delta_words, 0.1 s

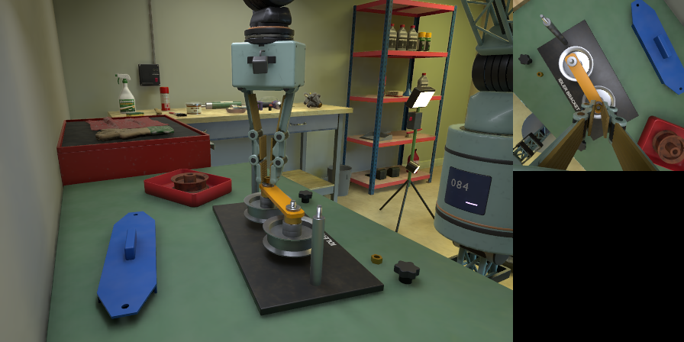R 24 188 658, 0 100 0, -93 0 37, 15. Camera 314, 0 28 96, 100 0 0

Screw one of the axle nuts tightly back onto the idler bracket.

R left 1 near 1 cw 22 close 15
